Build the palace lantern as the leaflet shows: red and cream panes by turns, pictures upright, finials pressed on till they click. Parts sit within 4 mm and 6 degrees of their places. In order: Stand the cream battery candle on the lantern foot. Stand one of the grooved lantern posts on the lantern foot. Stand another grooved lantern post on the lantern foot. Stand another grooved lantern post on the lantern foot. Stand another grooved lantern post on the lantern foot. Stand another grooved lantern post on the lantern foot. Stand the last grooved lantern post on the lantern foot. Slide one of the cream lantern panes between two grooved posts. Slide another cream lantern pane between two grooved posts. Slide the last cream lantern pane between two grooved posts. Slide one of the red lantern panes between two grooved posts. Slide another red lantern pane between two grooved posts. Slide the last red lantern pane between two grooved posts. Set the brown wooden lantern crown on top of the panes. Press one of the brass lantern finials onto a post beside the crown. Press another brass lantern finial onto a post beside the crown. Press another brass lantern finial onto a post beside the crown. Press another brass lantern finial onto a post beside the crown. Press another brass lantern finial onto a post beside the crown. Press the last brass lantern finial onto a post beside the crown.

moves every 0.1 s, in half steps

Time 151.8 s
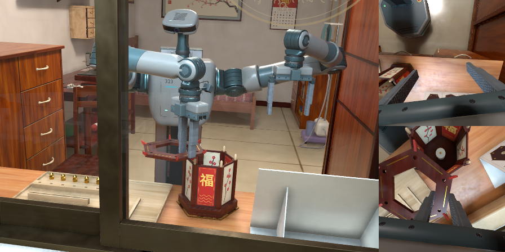C517 R505611537500600500564500423037e433542583 L593589594500600500600500505128e648543654

R666490560501464498500
R649486556500470500500
R625486546498476499500
R588498534
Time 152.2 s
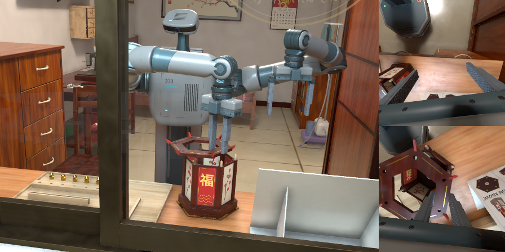C517 R529609545500600500576500435037e453543584 L593589594500600500600500505128e648543654

R555512522
R525520513
R511520506
R502516504
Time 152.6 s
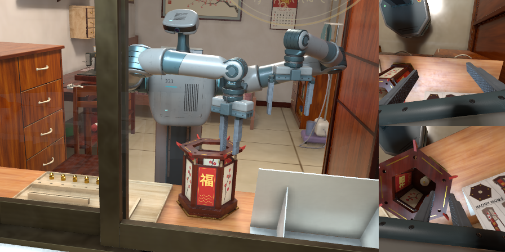C517 R536612547501600500578499438037e459544585 L593589594500600500600500505128e648543654

R499512504502500501500
hold
R497502503
hold
